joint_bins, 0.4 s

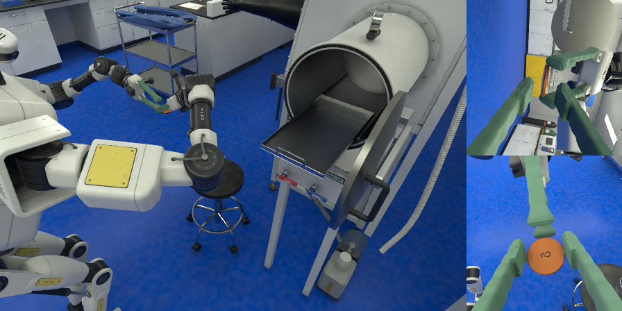R joints 108 52 -63 105 -60 26 -115, 575 -137 1179, 7 82 -57, 100 -4 7, 48. L joints 81 19 -40 94 -59 13 -40, 579 -85 1169, -3 -99 -17, -8 -16 98, 28. Torso joints 460. Camera -61 -966 1788, 61 46 -65, 62 -78 3

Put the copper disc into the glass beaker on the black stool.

128 128 128 128 128 128 128 80 128 120 124 125 133 120 128 42 128
